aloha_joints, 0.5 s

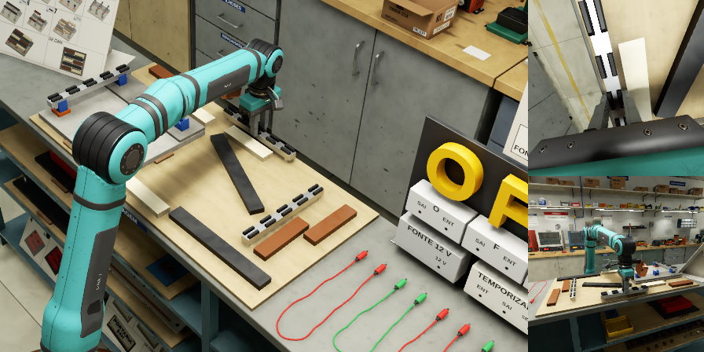R joints -16 16 85 0 79 -78, 793 211 908, 0 0 -100, -100 -8 0, 23. Camera -250 -962 2119, 51 55 -66, 77 -64 5
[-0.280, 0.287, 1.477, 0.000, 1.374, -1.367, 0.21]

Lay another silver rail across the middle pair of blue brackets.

[-0.339, 0.239, 1.418, -0.002, 1.479, -1.060, 0.00]
